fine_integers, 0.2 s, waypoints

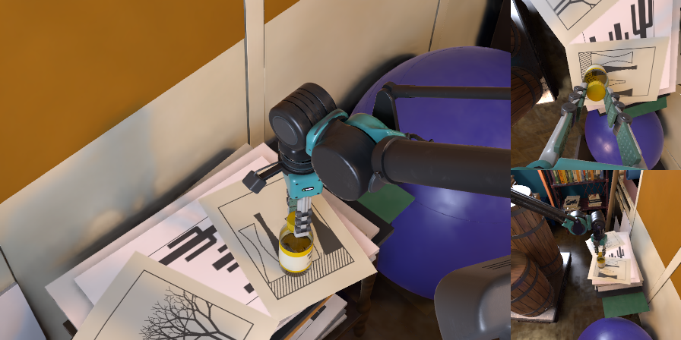R 94 678 772, 0 1 -100, 39 92 1, 31. Camera -405 69 1937, 34 50 -80, 81 -58 -2
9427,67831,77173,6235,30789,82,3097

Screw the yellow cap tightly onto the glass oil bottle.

9390,67810,76159,6368,30786,-47,2196
